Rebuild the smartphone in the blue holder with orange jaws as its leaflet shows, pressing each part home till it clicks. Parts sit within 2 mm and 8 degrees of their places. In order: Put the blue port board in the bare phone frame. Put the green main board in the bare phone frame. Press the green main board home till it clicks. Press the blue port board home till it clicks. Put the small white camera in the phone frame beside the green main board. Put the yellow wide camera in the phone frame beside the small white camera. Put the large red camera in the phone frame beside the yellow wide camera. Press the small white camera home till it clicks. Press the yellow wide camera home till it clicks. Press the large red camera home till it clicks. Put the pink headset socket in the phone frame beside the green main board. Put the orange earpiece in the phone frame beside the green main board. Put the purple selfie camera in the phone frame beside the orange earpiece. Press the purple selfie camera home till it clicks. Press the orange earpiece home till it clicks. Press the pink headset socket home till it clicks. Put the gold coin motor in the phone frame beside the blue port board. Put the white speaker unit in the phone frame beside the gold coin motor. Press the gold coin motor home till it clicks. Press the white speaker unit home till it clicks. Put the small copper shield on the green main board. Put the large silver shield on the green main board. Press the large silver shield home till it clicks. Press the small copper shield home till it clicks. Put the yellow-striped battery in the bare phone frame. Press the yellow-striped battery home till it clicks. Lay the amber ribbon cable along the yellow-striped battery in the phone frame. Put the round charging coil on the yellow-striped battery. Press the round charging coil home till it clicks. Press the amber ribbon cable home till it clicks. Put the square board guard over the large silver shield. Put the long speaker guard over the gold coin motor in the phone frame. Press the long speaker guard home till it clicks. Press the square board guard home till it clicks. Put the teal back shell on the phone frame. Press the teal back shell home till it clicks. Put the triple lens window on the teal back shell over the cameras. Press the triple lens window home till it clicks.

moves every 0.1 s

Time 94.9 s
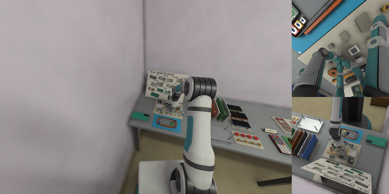C543 R565689403500600501527499596004t500491633i609465633m507508633r493508633l393465634e554561325

R500497497
R500496492
R501496478
R502497463
R503497449
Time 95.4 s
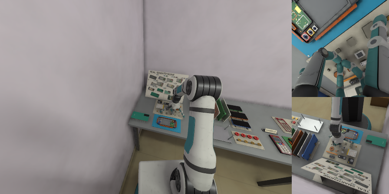C543 R565688396500600501527499596004t500491633i609465633m507508633r493508633l394466635e554555319

R503498442
R502499443
R502500450499499500500
R502501466
R501503482
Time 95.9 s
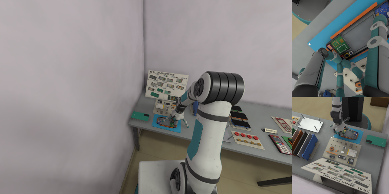C543 R566688369500600501526499597004t500491633i609465633m507508633r493508633l394466635e554545306

R500505493
R500506498
R501505499
R501503499
hold
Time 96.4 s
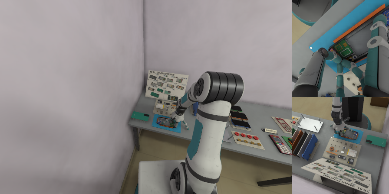C543 R566690367500600500526500597004t500491633i609465633m507508633r493508633l394466635e555546307

R500500499
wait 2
Rm499499499r501499499
Rr501500500
Rt500499500m500501500r500501500
hold
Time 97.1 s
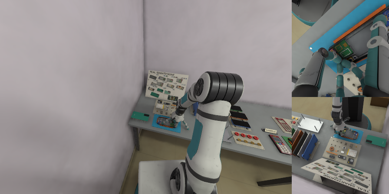C543 R566691367500600500526500597005t500491632i609465633m507508633r493508633l394466635e555546307

Rt500498500m501501500r499501500
Rt500495500i502499498m502503500r498503500l497499497
Rt500496500i503499497m501503499l495498496
Ri503499497l494498495
Ri503499497r500501500
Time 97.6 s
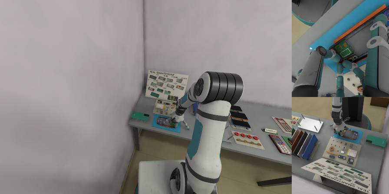C543 R566691367500600500526500597012t500486633i609464632m508511633r491511633l390464631e555546307

R500495500i504499496l498500498
R500490500
R501485500l499500499
R501484499t500498500m501501500r499502500l497499497
R501487501501500500500t500495500m503504500r497504500
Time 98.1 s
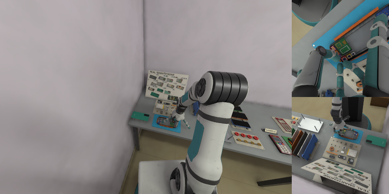C543 R566686367500600500526500597013t500486633i610464632m508512632r491511633l390464632e554543304

R501491503502500500500t500492500i503499497m505507500r495507500
R502496505503500500500t500490500m506509500r494509500
R502498506504500499500t500489500m507509500r493510500
R503499507504500499500t500489502i504499496m507510502r493510502
R503499507504500499500t500489506m507510506r493510506
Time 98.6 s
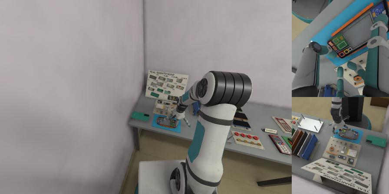C543 R567683370501600506526494596042t500471633i610464632m517523633r483523633l389464631e554542302

R503499508504500499500t500491508m507510510r493509509
R502499508505500499500t500491510m507509512r493509511
R502499508505500499500t500494507
R503500507504500499500t500496505r498503505
R503500506504500499500
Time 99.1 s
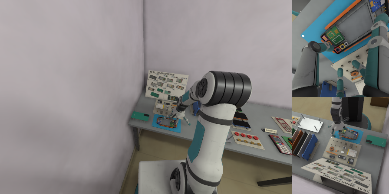C543 R568683375503599513526486596070t500458645i611464631m526535646r474536646l389464631e554543303

R502499505503500499500
R501499504502500499500t500498500
hold
R501500501501500500500
R501499500
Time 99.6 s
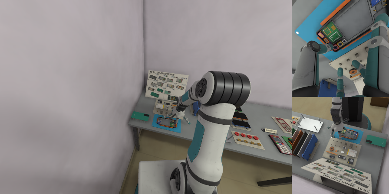C543 R569683377504598517526483595072t500456646i611464631m526535646r474536647l389464631e554543303

hold
hold
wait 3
R500503499
R500508499
R501511499500499500500
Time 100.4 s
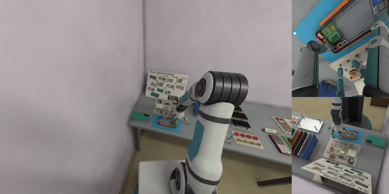C543 R569686377504598517525483595072t500456646i611464631m526535646r474535647l389464631e554544304

R501512499
R501514499t500499501
R501518500
R502519501t500496504
R502517503t500494505
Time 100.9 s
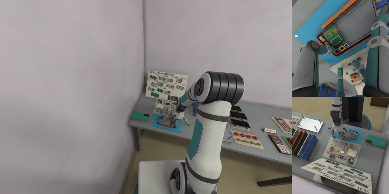C543 R568688377503599514525486596068t500462642i611464631m526535646r474535647l389464631e555545308

R502509504t500491506
R502501504t500490507
R502494502t500490506
R501490499t500492504
R500491493
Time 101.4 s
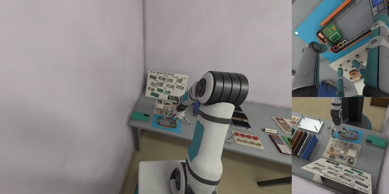C543 R568684377504599516525484596075t500451650i611464631m526535646r474535647l388464630e554544304

R498494490t500501498
R498498491t500504497
R499499494t500504497
R500504496t500503499
R500508498
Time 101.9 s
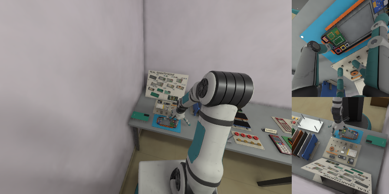C543 R568684374504598517525483595072t500455647i611464631m526535646r474535647l388464630e553542302

R500511499
R500512499
R501516500
R501519501t500498501
R501519502t500496502
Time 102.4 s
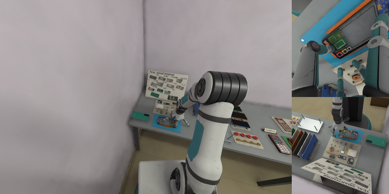C543 R568688374503599514525486596068t500462643i611464631m526535646r474535647l388464630e554544306

Rt500493504
R502509505t500491506
R502501505t500490506
R502493503t500490506
R501489500t500492504
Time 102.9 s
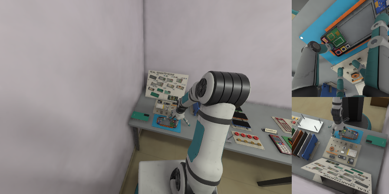C543 R568685373504599515525485596074t500453649i611464631m526535646r474535647l388464630e554543303

R499490493
R497494488t500503498
R497498488t500505497
R498499492t500505498
R500503496t500502499
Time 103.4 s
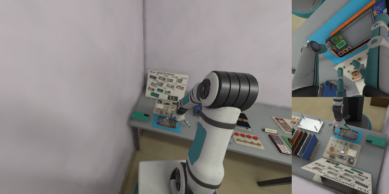C543 R566683370504598517525482595072t500455647i611464631m526535646r474535647l388464630e553540299

R500508498
R501512499
R501512499
R501515500501499500500
R501519501
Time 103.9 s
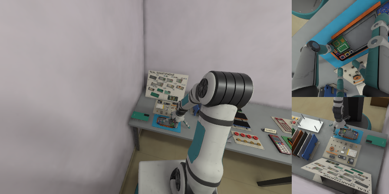C543 R566687369503599515524485596069t500461643i611464631m526535646r474535647l388464630e553542303

R501519502t500495503
R502518504t500493505
R502511504t500490506
R502504505t500489507
R502498504t500488507
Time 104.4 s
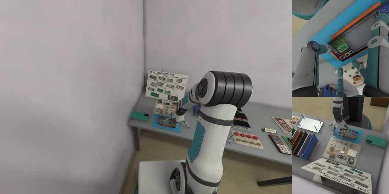C543 R566686370503599514524486596070t500458646i611464631m526535646r474535647l388464630e553542303

R501493502t500497500i502499498m499499498r501499498l499500499
R501491499t500505493m497496494r503496494
R501488499t500512487m495493490r505493490
R501490499t500511488m494492489r506492488
R500494499t500510492i501500499m494492492r506492491l498499498
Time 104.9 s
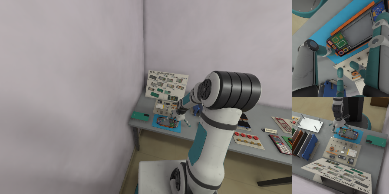C543 R567682369504598517524483596050t500467635i612464630m520527635r481527635l389464631e553540298

Rt500508497m494492496r506492496
Rm494492498r506492499
Rm496495500r506491500
Rt500503499m497496499r503495499
Rt500505499m497496499r503496499
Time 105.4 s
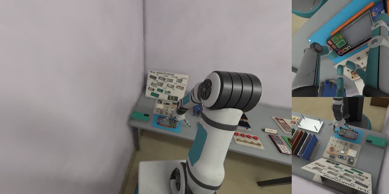C543 R566682369504598517524482595029t500475633i611464631m513518633r488516633l388464630e552540297

Rt500506500m497496500
hold
Rt500500499m500499500
R496500503t500501499i500499500m499499499r501498499l501500501
R489500510498501500500t500503500i502499498m498497500r502498500l499500499
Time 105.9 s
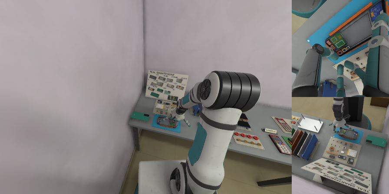C543 R565682371504598517524483595021t500480632i611464631m511515632r490514632l388464630e552540298

R477502520497501501500t500504500r502497500
R465503530495500502500t500504501
R456504537494500502500t500501500m499499499r500499500
R451504542494501502500t500501500i498501502m499499499r501499500l501500500
R451504542494501502500i500501500r500501500l498499498
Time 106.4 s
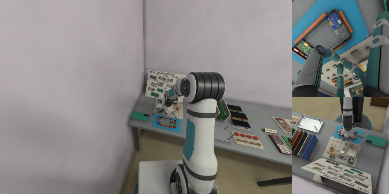C543 R544684389502600507526493596015t500484632i612463630m509512632r491512632l391465632e545548311

R454503539495500502500t500501500i499501501r501500500l499499499
R464503531496500502500i499500501l499499499
R476502521497500501500i496501503l501500501
R488500511i501499499l498500498
R495499505500500501500t500501500i499500500r500499500l499500499
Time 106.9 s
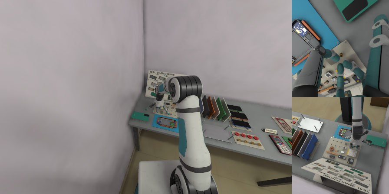C543 R530685401501600500526500597014t500484632i611464631m508512632r492512632l390464632e538558322

Ri498500501l500501500
R500499500i497501503l501500500
Ri503499497m500500501l496499496
Rl494498494
hold
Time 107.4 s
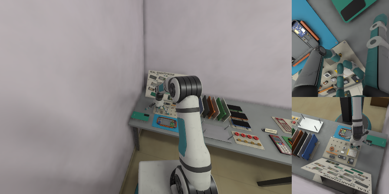C543 R529685402500600500526500597013t500485632i609464632m509512633r492511632l391465633e538558323

R501504499i502499498l496498496
R501512499i502500498r500501501
R501515499l496499496
R501510500
R501504500i502499498
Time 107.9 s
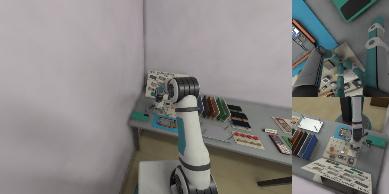C543 R529690402500600500526500597013t500485632i607465634m509512633r492512633l390464632e538561325

R501502499l498499498
R501502498
hold
R501499499l496499496
Rt500502501i506498494m499498500r501498500l497499497
Rt500505501m497496500r503495500
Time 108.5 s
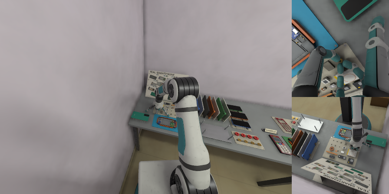C543 R529691402500600500526500597011t500486633i607465634m508511633r492511633l390464631e538561325

Rt500505500m497496500
Rt500506499m497495499r503495499
Rt500501499m499499499r501499499
Rt500503497i503499497m498498497r502498497l500500499
Ri501500499l501500501
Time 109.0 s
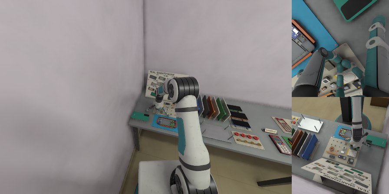C543 R529691402500600500526500597005t500490633i608465634m507508633r493508633l391465632e538561325

R501498499t500502498i500501500m498499498l502501502
R501496499l501500501
R501494499i501500499
R501494499
R501495499i502499498l501501501
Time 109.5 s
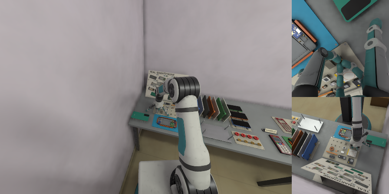C543 R529689401500600500526500597005t500490633i604467637m507508633r493508633l392465634e538560324

hold
R501498500
hold
hold
R500498499
R501497497
